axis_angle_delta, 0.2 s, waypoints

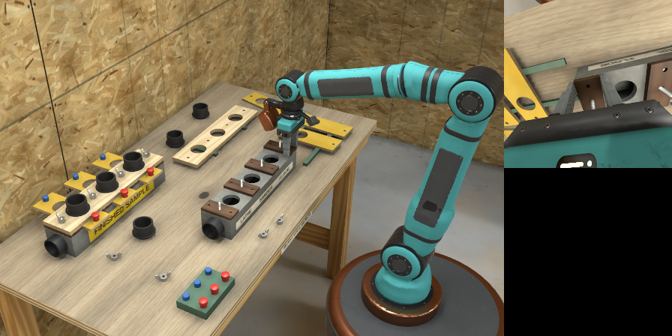R 491 -55 85, 0 1 -100, 7 100 1, 45. Base. Camera -120 1549 1157, 35 -75 -56, -91 -42 -1

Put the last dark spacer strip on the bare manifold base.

position: 0.0 0.0 -0.2; rotation: -0.03 1.00 -0.01 0.3; gripper: 3.5
base: 0.0 0.0 0.0
